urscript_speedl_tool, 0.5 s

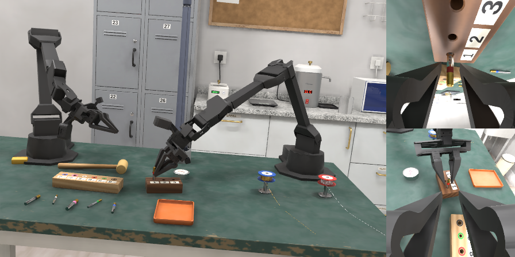R -220 287 1218, 85 50 -17, -8 -20 -98, 20. L -84 396 1194, -63 76 -17, 22 -3 -98, 22. Camera 454, 1 21 98, 100 -7 0

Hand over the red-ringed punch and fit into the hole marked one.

speedl(in_tool([0.000, 0.000, 0.000, 0.00, 0.00, 0.00]), a=5) # right
rq_move(179) # right
speedl(in_tool([0.001, -0.006, -0.051, 0.02, 0.03, 0.00]), a=5) # left
rq_move(171) # left
